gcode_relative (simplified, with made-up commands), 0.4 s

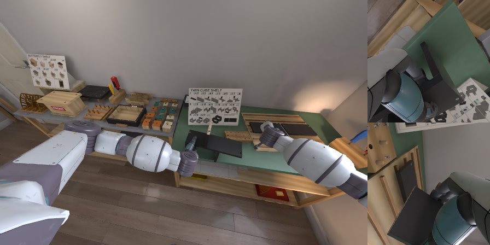R 734 -483 137, 21 -78 -59, 98 21 7, 104, tips 22 -3 154, 30 121 155, 6 121 155. L 605 24 125, 98 -18 0, 0 0 100, 10, tips 22 -40 153, 30 -71 154, 5 -71 153. Base. Camera 130 14 755, 70 12 -71, 17 -99 0

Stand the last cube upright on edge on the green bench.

T1 G91 G1 X-63.3 Y3.3 Z-2.2 A-14.8 B-2.8 C2.6 S89.1
T2 G91 G1 X0.0 Y0.0 Z0.0 A0.0 B0.0 C0.0 S0.0
